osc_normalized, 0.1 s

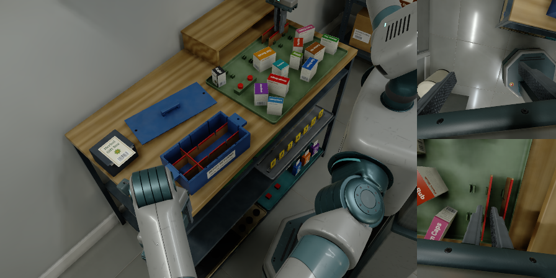R 554 -663 61, 0 1 -100, 96 -27 -1, 16. L 391 448 272, 0 0 -100, 9 -100 0, 128. Base. Camera 116 669 1087, 34 -51 -79, -88 -47 -8

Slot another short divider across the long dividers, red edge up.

[-0.001, -0.001, -0.006, 0.000, 0.000, 0.000, 0.75, 0.000, 0.000, 0.000, 0.000, 0.000, 0.000, -1.00, 0.000, 0.000, 0.000]
